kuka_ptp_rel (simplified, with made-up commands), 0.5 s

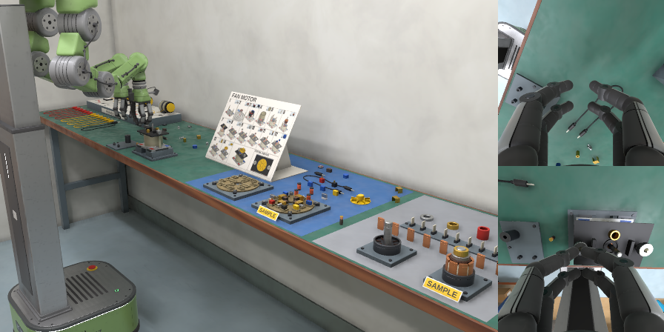R joints -34 -30 84 50 132 131 -107, 398 13 137, 1 0 -100, 5 -100 0, 2, tips 18 -10 145, 18 8 144, -18 8 144, -18 -8 145. L joints 17 -21 73 50 45 -128 -120, 462 318 108, 0 0 -100, 85 53 0, 23, tips 19 19 146, 18 -20 146, -18 -19 146, -18 19 146. Torso joints 758. Base. Camera -642 -2010 641, 60 74 -30, 78 -63 -2

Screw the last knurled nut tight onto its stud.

R: PTP_REL {A1 1.39, A2 -0.64, A3 0.00, A4 1.04, A5 -0.08, A6 0.47, A7 -29.11}
R: GRIP(11.6)
L: PTP_REL {A1 0.00, A2 -0.11, A3 0.22, A4 0.02, A5 0.13, A6 -0.21, A7 0.13}
L: GRIP(23.0)
SET_torso({t1 -1.0})
